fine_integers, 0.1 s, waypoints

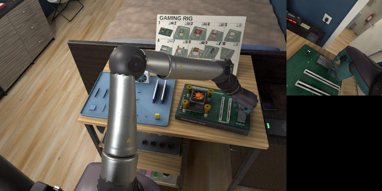R 514 -341 73, 4 -6 -100, 0 -100 6, 11, tips 16 29 124, 15 66 125, 6 45 63, -10 43 56, -22 41 51. Base. Camera -109 -193 774, 62 28 -73, 33 -94 -8
51392,-34074,7296,30839,53,659,1106,1634,2941,12439,1511,6587,12539,646,4507,6278,-1010,4321,5582,-2181,4149,5104,0,0,0

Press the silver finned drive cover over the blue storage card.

51384,-34055,7055,30868,46,530,68,1818,5714,11375,1999,3720,11358,646,4510,6270,-1023,4350,5557,-2110,4063,5184,27,14,11
